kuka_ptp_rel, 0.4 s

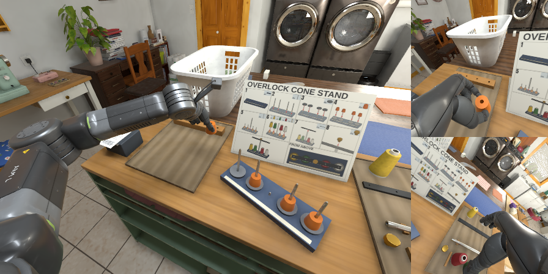R joints 109 66 -69 110 -99 92 -138, 469 -314 1114, 0 0 -100, 100 0 0, 96, tips 15 -12 123, 21 106 124, 4 106 125, -13 107 122, -28 104 102. L joints 85 56 -74 108 48 -76 102, 585 256 971, 31 -35 -88, -76 -65 -1, 17, tips 15 -24 124, 15 -68 125, 7 -45 63, -10 -42 56, -22 -42 51. Torso joints 240. Base. Head 25 35. Camera 117 37 1339, 69 35 -63, 43 -90 -4

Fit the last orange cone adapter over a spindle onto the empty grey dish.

R: PTP_REL {A1 0.01, A2 0.04, A3 0.01, A4 0.06, A5 0.01, A6 0.01, A7 0.02}
L: PTP_REL {A1 1.74, A2 -6.61, A3 -0.47, A4 6.79, A5 0.32, A6 -5.16, A7 3.93}
L: GRIP(1.7)
